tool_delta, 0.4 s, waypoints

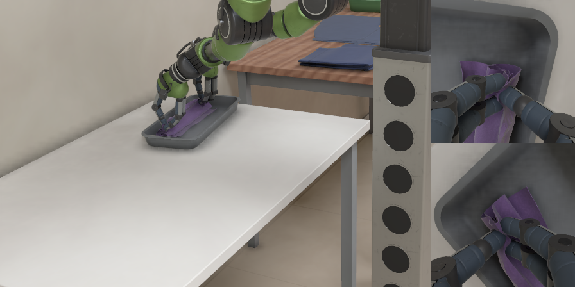R -85 668 2090, -16 96 22, 56 27 -79, 0, tips 0 -6 146, 12 6 147, -12 6 148. L -184 668 1883, -25 96 10, -89 -27 36, 0, tips 0 5 146, 12 -6 147, -12 -6 147. Base. Camera 718, -3 37 93, 100 7 0

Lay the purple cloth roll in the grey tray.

R514530517513500500501t500523487i500481490m500481490 L503468516486499500500t500478487i500519490m500517491 B500500500
